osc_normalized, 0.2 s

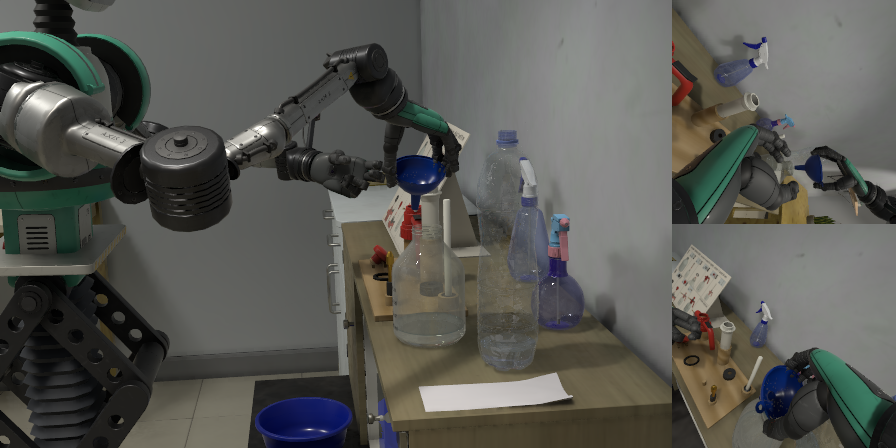R 553 -63 1126, 2 28 -96, 90 42 14, 72, tips 15 4 125, 21 91 126, 4 91 125, -12 88 122, -28 88 109. L 483 136 1113, 13 -98 17, -93 -6 35, 35, tips 15 -22 124, 24 -72 126, 6 -71 126, -10 -40 66, -21 -39 59. Base. Camera 363 -1371 1331, 5 98 -21, 100 -6 -5

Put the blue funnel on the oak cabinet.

[-0.039, 0.025, -0.003, 0.211, 0.040, -0.020, -0.19, 0.000, 0.000, 0.000, 0.000, 0.000, 0.000, 0.000, 0.000, 0.000, 0.000, 0.000, 0.000, 0.000, 0.000, 0.000, 0.000, 0.000, 0.000, 0.000, 0.000, 0.000, 0.28, 0.000, 0.000, 0.000, 0.000, 0.000, 0.000, 0.000, 0.000, 0.000, 0.000, 0.000, 0.000, 0.000, 0.000, 0.000, 0.000, 0.000, 0.000]
